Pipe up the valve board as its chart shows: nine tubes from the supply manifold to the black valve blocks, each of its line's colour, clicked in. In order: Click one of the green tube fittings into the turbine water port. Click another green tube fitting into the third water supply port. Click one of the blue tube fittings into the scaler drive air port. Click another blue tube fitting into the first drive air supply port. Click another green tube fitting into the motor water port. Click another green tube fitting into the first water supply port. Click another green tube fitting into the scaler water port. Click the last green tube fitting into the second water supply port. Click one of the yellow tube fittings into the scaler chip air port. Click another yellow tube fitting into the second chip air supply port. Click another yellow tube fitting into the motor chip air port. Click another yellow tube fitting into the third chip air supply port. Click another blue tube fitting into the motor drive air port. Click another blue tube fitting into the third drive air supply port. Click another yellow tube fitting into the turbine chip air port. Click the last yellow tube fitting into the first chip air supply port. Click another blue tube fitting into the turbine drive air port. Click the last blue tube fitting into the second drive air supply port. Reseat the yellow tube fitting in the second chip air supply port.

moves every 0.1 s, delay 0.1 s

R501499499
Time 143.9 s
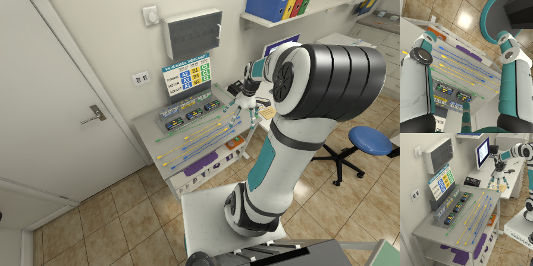C553 R557642387500600500402500479158t500410647i585472647m553573647r447573647l415472647e547532298

Rt500508503i496502502m498497502r503497502l504502502
Rt500537510i482508507m488484507r512485507l518508507
Rt500569507i461516510m475466510r526467510l539517510
Rt500591490i450520508m467456508r533458508l549522507
Rt500579476i455518503m470460502r531461502l545520502
Rt500547478i470511499m481475499r520475499
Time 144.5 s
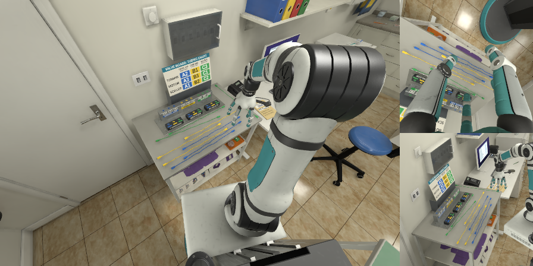C553 R557642387500600500402500479056t500490651i548488657m528539657r473541657l453490657e547532298

Rt500519488i489504499m494491499r506493499l506503500
Rt500505496i500500499m499498499r502498499l503501499
Rt500496503i491502491m498496492r503495492l506499492
Rt500489507i493499474m497495475r502493474l510498475
Rt500485510i498497458m500499458r500495458l504495459
